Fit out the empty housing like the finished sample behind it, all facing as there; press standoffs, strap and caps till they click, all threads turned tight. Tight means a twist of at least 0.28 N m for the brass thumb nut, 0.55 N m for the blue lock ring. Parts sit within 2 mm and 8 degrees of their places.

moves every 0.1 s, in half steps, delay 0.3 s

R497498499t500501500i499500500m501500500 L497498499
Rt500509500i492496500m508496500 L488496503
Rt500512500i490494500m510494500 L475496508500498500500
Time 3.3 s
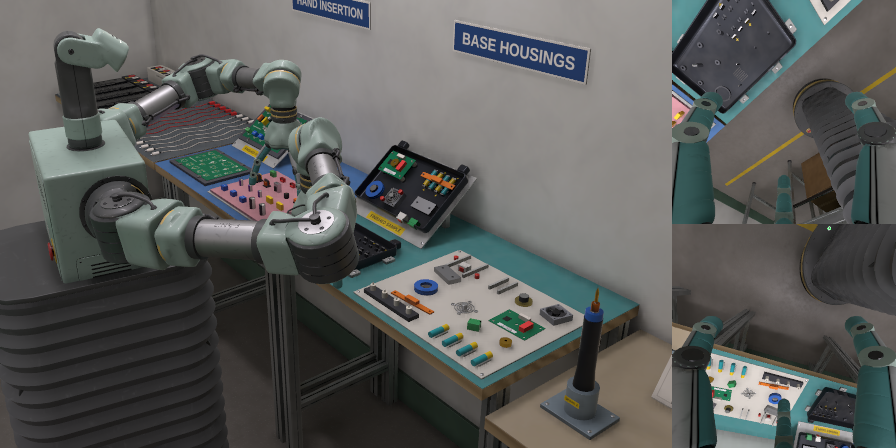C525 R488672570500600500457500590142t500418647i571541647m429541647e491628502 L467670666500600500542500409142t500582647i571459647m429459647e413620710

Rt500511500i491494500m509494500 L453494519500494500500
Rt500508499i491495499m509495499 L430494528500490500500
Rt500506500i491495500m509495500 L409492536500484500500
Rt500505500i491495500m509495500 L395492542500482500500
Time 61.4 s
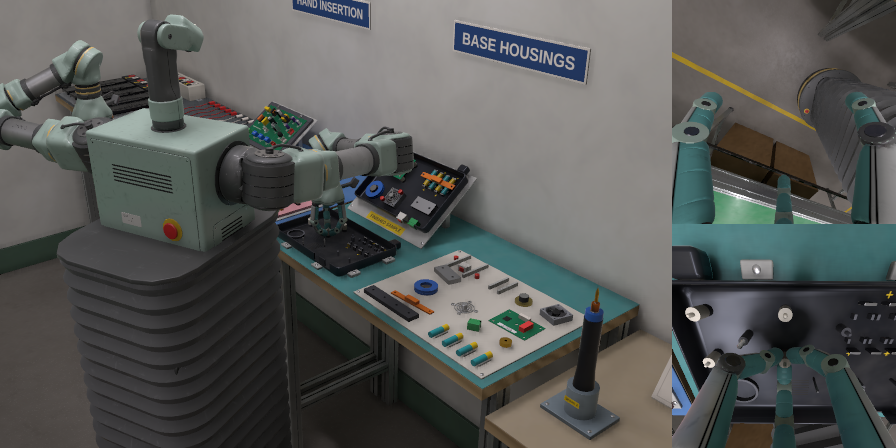C525 R489725710500600500511500401005t500490644i509506645m490506645e528649653 L347666704500600500600500509142t500582647i571459647m429459647e289637681

Rt500514492i481489488m519489488
Rt500501500i499500500m501500500
Rt500499500i501501500m499501500
Rt500498500i502501500m498501500
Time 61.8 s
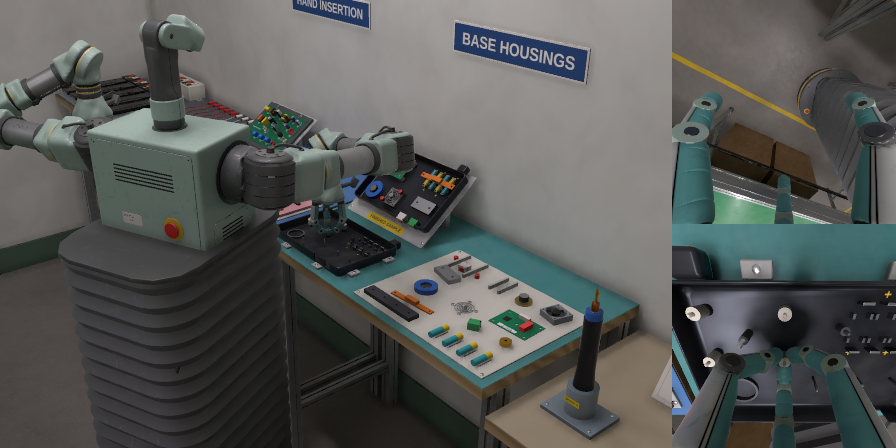C525 R489725710500600500511500401007t500489645i510507646m490506645e528649653 L347666704500600500600500509142t500582647i571459647m429459647e288637681

Rt500499499
hold
Ri500500499
hold
R501492497
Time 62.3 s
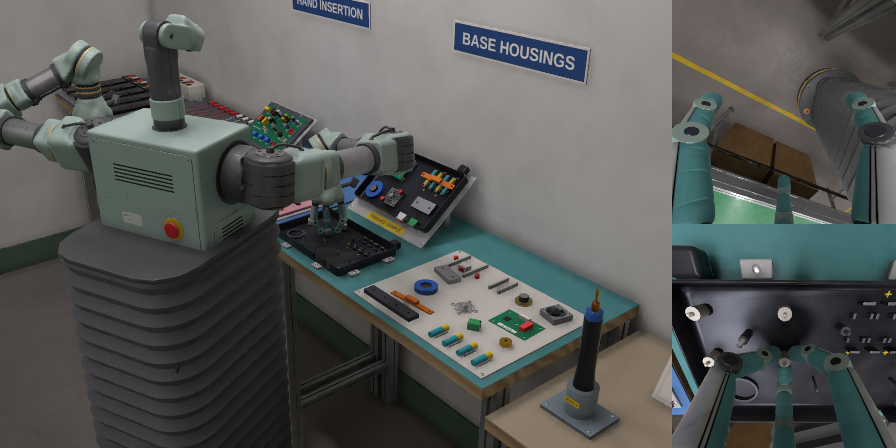C525 R489725710500600500511500401012t500487645i512508646m488507646e528649653 L347666704500600500600500509142t500582647i571459647m429459647e288637681

R501482497
R501474497
R501468497
R501472497
Rt500498501i501501501m499501500
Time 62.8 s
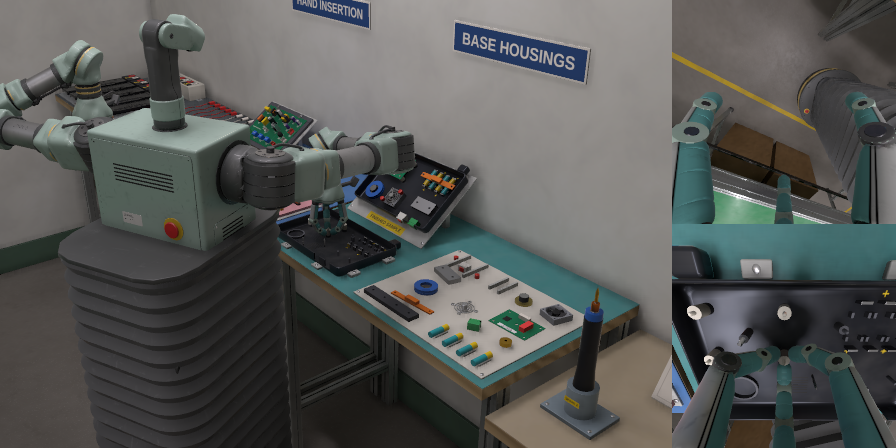C525 R489723710500600500511500401012t500487645i512508645m488507646e529648653 L347666704500600500600500509142t500582647i571459647m429459647e288637681

Rt500497501i502501501m498501500
Rm498501501
Rt500498501i502501501m498501501
R501496497t500498501i502500501
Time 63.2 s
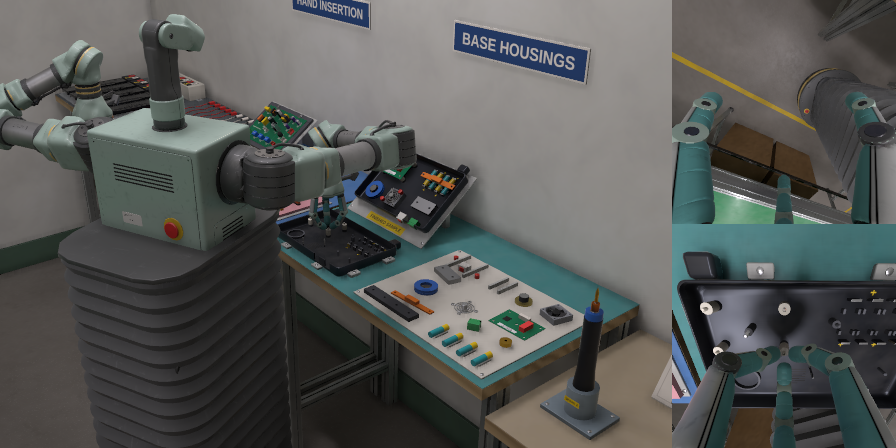C525 R489720710500600500511500401015t500484646i513508646m487508646e529646653 L347666704500600500600500509142t500582647i571459647m429459647e288637681

R502490496t500493501i506503501m494503501
R504476495500502500500m494503500
R517466485
R537462468500504500500m498501500
R562470449500506500500
R582482434500508500500
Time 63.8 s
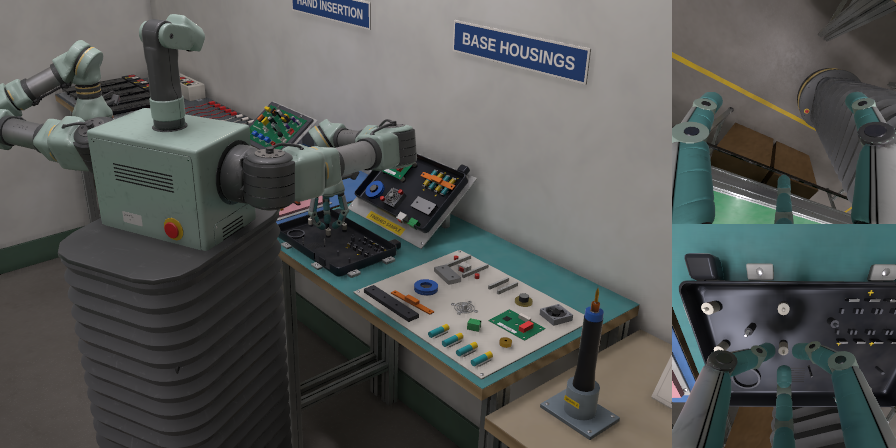C525 R490717709500600500511500401027t500478647i518511647m481511647e530644652 L347666704500600500600500509142t500582647i571459647m429459647e288637681

R594492427500508500500
R596498423500510500500
R596498423500510500500
R596498423500510500500
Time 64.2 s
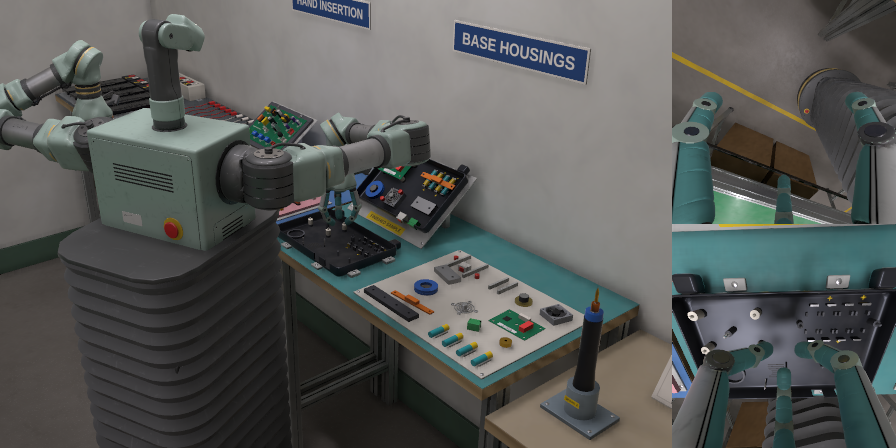C525 R504713698500600500506500400030t500477647i519511647m480512647e541641639 L347666704500600500600500509142t500582647i571459647m429459647e288637681

R596496423500510500500
R596498423500512500500
R596498423500512500500
R596498423500512500500
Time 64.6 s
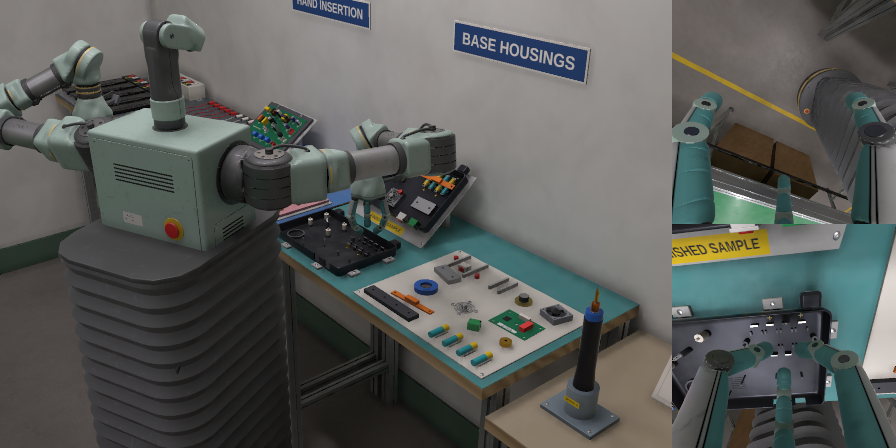C525 R520713686500600500500500400030t500477647i519511647m480512647e550640621 L347666704500600500600500509142t500582647i571459647m429459647e288637681

R596498423500512500500
R596498423499512498500
R596498423499512498500
R596498423500512500500
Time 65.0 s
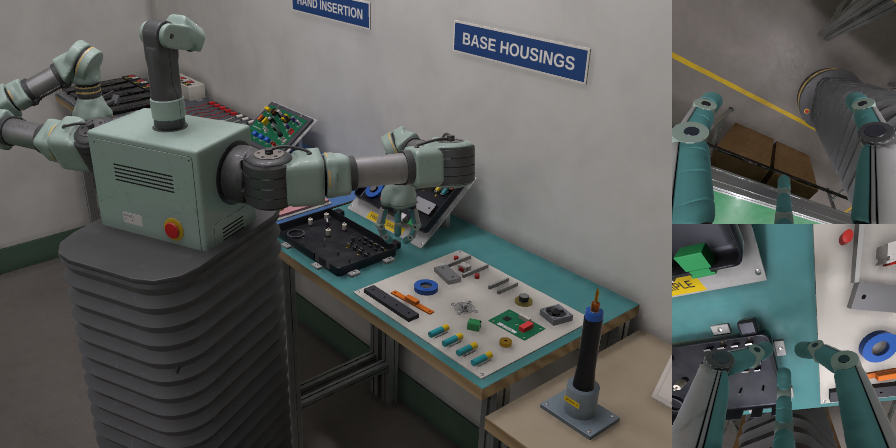C525 R538713672500600500493500400030t500477647i519511647m480512647e555639603 L347666704500600500600500509142t500582647i571459647m429459647e288637681

R596498423500514500500
R596498423500512500500
R596498423499512498500
R596498423499512498500
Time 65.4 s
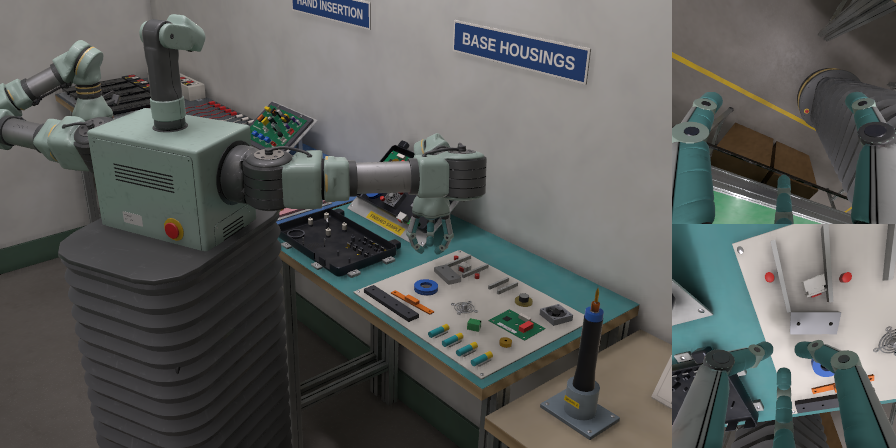C525 R558713656499600500483500401030t500477647i519511647m480512647e557639587 L347666704500600500600500509142t500582647i571459647m429459647e288637681

R595498424499512498500
R595498424500510500500
R595498424500510500500
R595500424500508500500
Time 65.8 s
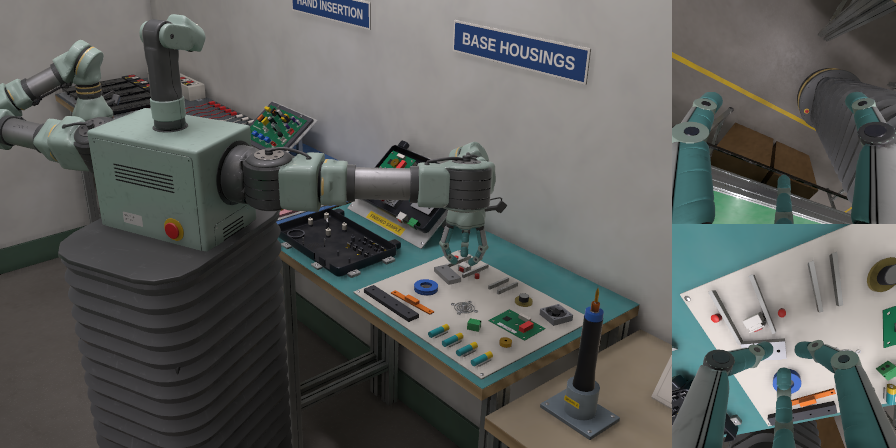C525 R574713644500600500477500403030t500477647i519511647m480512647e556639576 L347666704500600500600500509142t500582647i571459647m429459647e288637681

R586508430499508498500
R573520440499506498500
R551528457499506498500
R528532476
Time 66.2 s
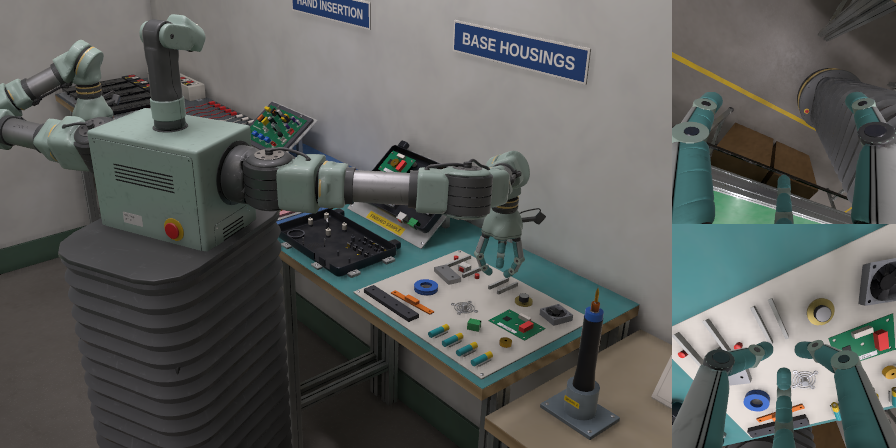C525 R594714628499600500470500405030t500477647i519511647m480512647e555639572 L347665704500600500600500509142t500582647i571459647m429459647e288637681

R511524491
R501512497
hold
hold
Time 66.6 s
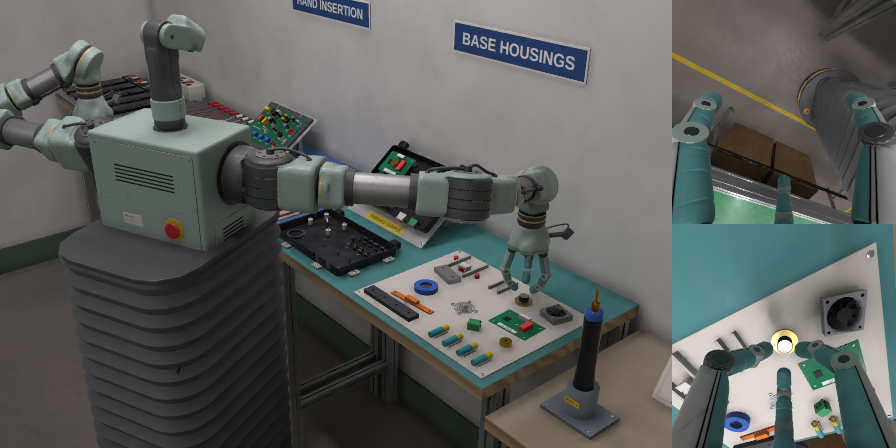C525 R601719623499600500468499405030t500477647i519511647m480512647e555642573 L348665704500600500600500509142t500582647i571459647m429459647e288637681

hold
hold
hold
hold
R496498500
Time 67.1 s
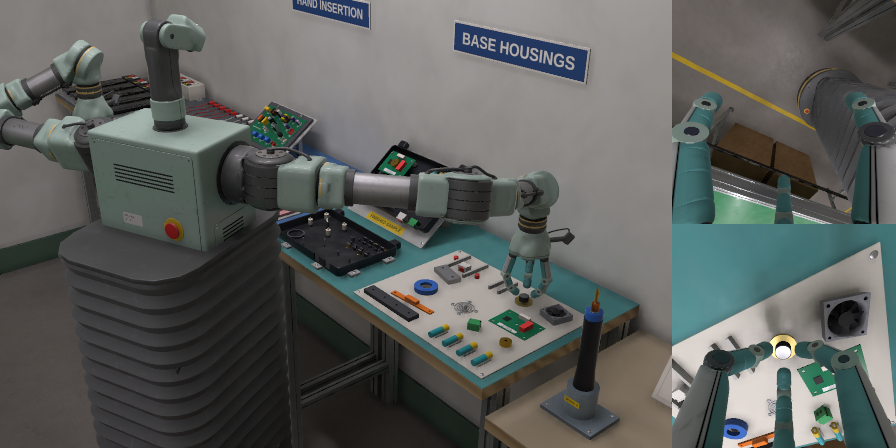C525 R601720623500600500468500405030t500477647i519511647m480512647e555642573 L347665704500600500600500509142t500582647i571459647m429459647e288637681

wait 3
R497504499
R497514499502500499500
R497520499
R497518499e502504508
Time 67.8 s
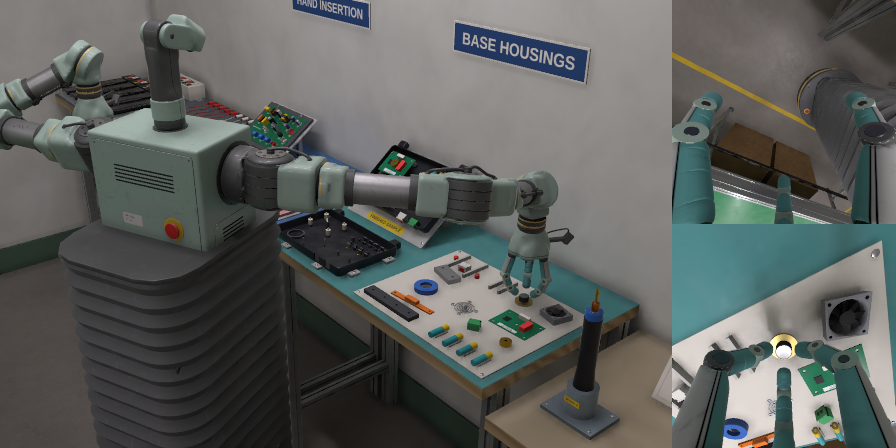C525 R601721623500600500468500405030t500477647i519511647m480512647e555642573 L347665704500600500600500509142t500582647i571459647m429459647e288637681

R497512499e501496509
Re502500508
hold
R499498498
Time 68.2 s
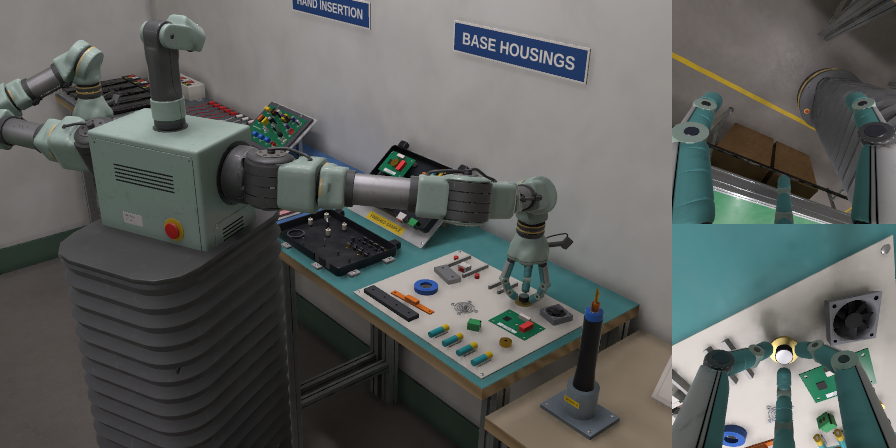C525 R601724623500600500468500405030t500477647i519511647m480512647e555643573 L347666704500600500600500509142t500582647i571459647m429459647e288638681

hold
R499496498
hold
Rt500505500i495497500m504497500
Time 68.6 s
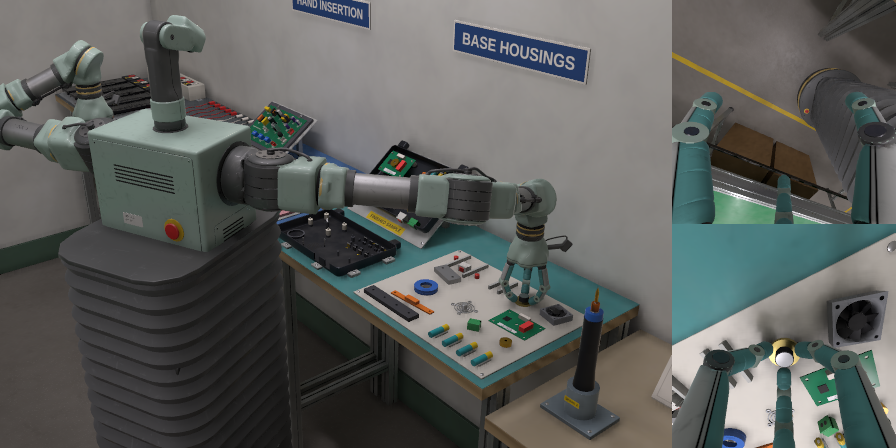C525 R601725623500600500468500405030t500477647i519511647m480512647e556643574 L347666704500600500600500509142t500582647i571459647m429459647e288638681

hold
Rt500505500i495497500m505497500
Rt500505500i495497500m505498500
Rt500505500i495497500m505498500
Rt500502499i497498498m503498498
